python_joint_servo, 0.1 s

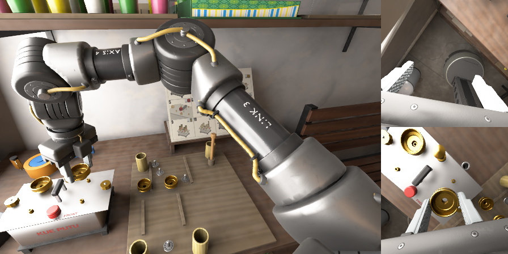R joints 118 0 -106 78 -73 24 -46, 575 2 195, 13 10 -99, 58 -81 0, 49. L joints -9 135 30 126 -72 44 155, 361 396 281, 0 0 -100, 10 -99 0, 110. Torso joints 604. Base. Head -34 32. Camera 124 -51 542, 70 -48 -53, -56 -83 0
right.servo_j([2.063, 0.004, -1.842, 1.358, -1.276, 0.426, -0.801])
right.gripper.move(0.049)
left.servo_j([-0.157, 2.349, 0.523, 2.196, -1.251, 0.762, 2.705])
left.gripper.move(0.110)
torso.move(0.604)
base.move(0.000, 0.000, 0.000)
head.move(-0.600, 0.553)

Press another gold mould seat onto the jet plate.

right.servo_j([2.080, -0.172, -1.896, 1.128, -1.249, 0.539, -1.010])
right.gripper.move(0.039)
left.servo_j([-0.155, 2.348, 0.523, 2.196, -1.252, 0.762, 2.704])
